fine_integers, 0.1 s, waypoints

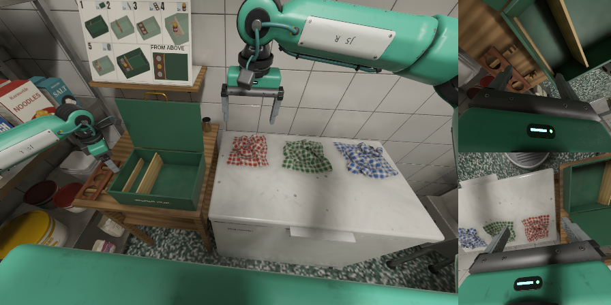R 501 -7 405, 0 0 -100, 0 100 0, 110. L 495 503 160, -1 -1 -100, -72 -70 1, 90. Base. Head 6 49. Camera 133 10 683, 65 6 -75, 10 -100 0
50095,-694,40545,-6,-31394,27,11000,49523,50339,15969,28827,-12173,-78,9011,0,0,0,983,8516

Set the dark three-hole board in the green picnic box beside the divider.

50129,-725,40453,-6,-31405,12,11000,49174,53424,15973,27647,-14680,0,9011,13,39,0,1012,8511
